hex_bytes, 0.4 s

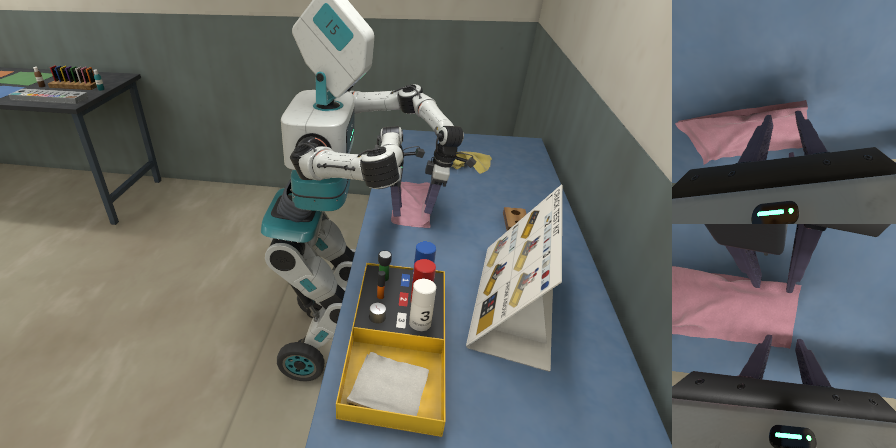R 196 832 1293, 13 99 -3, -18 0 -98, 45. L 302 830 1304, -16 99 3, -18 0 -98, 42. Base. Camera 888, -1 57 82, 100 1 0

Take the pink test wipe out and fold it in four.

8017F884E800800800A6C7CD94F86D800800800AB1800800800
